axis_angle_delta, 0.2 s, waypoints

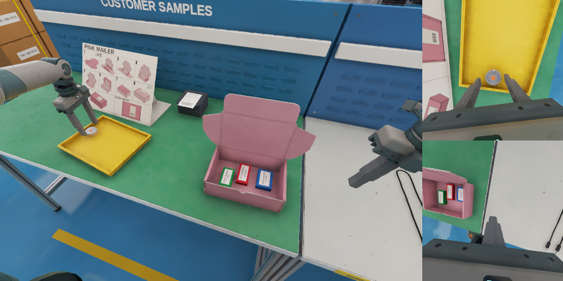R 509 -275 161, 1 26 -97, -5 -97 -26, 0. L 632 686 43, 0 0 -100, -100 -5 0, 68. Base. Head 14 45. Camera 134 21 609, 68 17 -71, 24 -97 0

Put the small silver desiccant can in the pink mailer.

right position: 0.0 0.0 0.0
left position: 0.0 0.0 -1.8; rotation: 0.02 0.05 -1.00 0.5
base: 0.0 0.0 0.0
